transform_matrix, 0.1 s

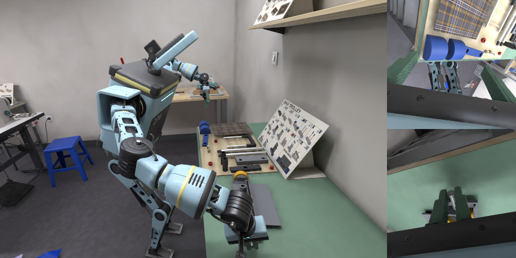R 595 -514 819, 22 27 -94, -96 -13 -26, 12. L 275 481 958, 20 -55 -81, 29 -76 58, 110. Base. Camera 561 -952 1403, -25 88 -40, 97 25 -7
right matrix: 0.193 -0.956 0.222 0.595 -0.954 -0.130 0.270 -0.514 -0.229 -0.264 -0.937 0.819; gripper: 0.012
left matrix: 0.936 0.289 0.200 0.275 0.351 -0.759 -0.549 0.481 -0.006 0.584 -0.812 0.958; gripper: 0.110
base: 0.000 0.000 0.000

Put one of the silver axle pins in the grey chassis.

right matrix: 0.191 -0.956 0.223 0.593 -0.955 -0.128 0.269 -0.508 -0.228 -0.264 -0.937 0.815; gripper: 0.000
left matrix: 0.936 0.289 0.200 0.275 0.351 -0.759 -0.548 0.481 -0.006 0.584 -0.812 0.958
